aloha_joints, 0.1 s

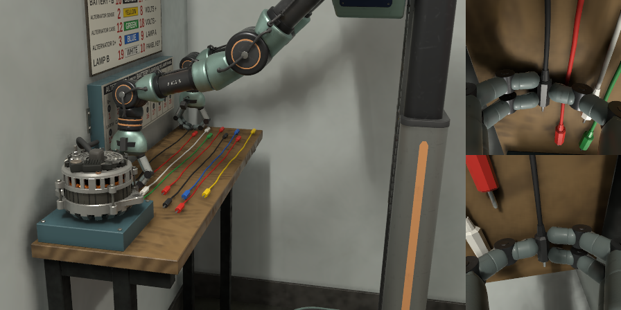R joints 38 9 34 -2 -68 0, 594 -368 0, 6 -15 -99, 99 -7 8, 8, tips 0 -13 128, 12 12 130, -12 12 130. L joints 37 -5 37 -12 -73 6, 587 225 0, 2 14 -99, -100 1 -2, 8, tips 0 13 129, 12 -12 130, -12 -11 130. Torso joints 819. Base. Camera 60 1459 501, 20 -93 -30, -98 -21 1
[0.641, -0.079, 0.646, -0.218, -1.275, 0.103, 0.06, 0.000, 0.013, 0.129, 0.012, -0.012, 0.130, -0.012, -0.011, 0.130, 0.661, 0.157, 0.592, -0.027, -1.179, -0.003, 0.06, 0.000, -0.013, 0.128, 0.012, 0.012, 0.130, -0.012, 0.012, 0.130, 0.819, 0.000, 0.000, 0.000]

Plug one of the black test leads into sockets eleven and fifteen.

[0.557, -0.094, 0.838, -0.230, -1.380, 0.076, 0.00, 0.000, -0.003, 0.119, 0.012, 0.001, 0.123, -0.012, 0.002, 0.123, 0.596, 0.154, 0.777, -0.023, -1.299, 0.003, 0.00, 0.000, 0.002, 0.119, 0.012, -0.001, 0.124, -0.012, -0.001, 0.123, 0.818, 0.000, 0.000, 0.000]
